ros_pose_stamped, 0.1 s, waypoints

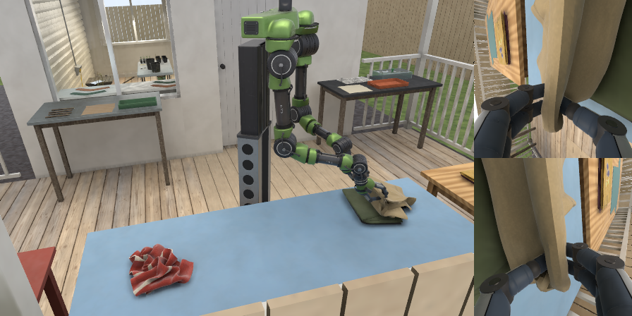R 558 -105 918, 72 37 -59, 53 26 81, 3, tips 0 -8 141, 12 12 146, -12 13 146. L 468 76 919, 72 37 -59, -53 -26 -81, 3, tips 0 8 141, 12 -13 146, -12 -12 146. Base. Camera 436 -1634 1857, -34 83 -45, 93 36 -4
right_pose: {position: {x: 0.5577, y: -0.1050, z: 0.9182}, orientation: {x: 0.468, y: 0.759, z: 0.386, w: 0.236}}
right_gripper: {position: 0.0031}
right_thumb: {thumb_x: 0.0000, thumb_y: -0.0075, thumb_z: 0.1413}
right_index: {index_x: 0.0115, index_y: 0.0122, index_z: 0.1458}
right_middle: {middle_x: -0.0115, middle_y: 0.0131, middle_z: 0.1458}
left_pose: {position: {x: 0.4677, y: 0.0758, z: 0.9193}, orientation: {x: -0.759, y: 0.467, z: -0.237, w: 0.387}}
left_gripper: {position: 0.0031}
left_thumb: {thumb_x: 0.0000, thumb_y: 0.0078, thumb_z: 0.1413}
left_index: {index_x: 0.0115, index_y: -0.0126, index_z: 0.1460}
left_middle: {middle_x: -0.0115, middle_y: -0.0123, middle_z: 0.1461}
base: {forward: 0.0000, left: 0.0000, turn_left: 0.000}

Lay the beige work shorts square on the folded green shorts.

right_pose: {position: {x: 0.5477, y: -0.1112, z: 0.9065}, orientation: {x: 0.464, y: 0.757, z: 0.391, w: 0.242}}
right_gripper: {position: 0.0007}
right_thumb: {thumb_x: 0.0000, thumb_y: 0.0081, thumb_z: 0.1324}
right_index: {index_x: 0.0115, index_y: -0.0045, index_z: 0.1381}
right_middle: {middle_x: -0.0115, middle_y: -0.0039, middle_z: 0.1381}
left_pose: {position: {x: 0.4577, y: 0.0696, z: 0.9077}, orientation: {x: -0.755, y: 0.465, z: -0.241, w: 0.395}}
left_gripper: {position: 0.0000}
left_thumb: {thumb_x: 0.0000, thumb_y: -0.0084, thumb_z: 0.1331}
left_index: {index_x: 0.0115, index_y: 0.0054, index_z: 0.1374}
left_middle: {middle_x: -0.0115, middle_y: 0.0052, middle_z: 0.1374}
base: {forward: 0.0000, left: 0.0001, turn_left: 0.001}
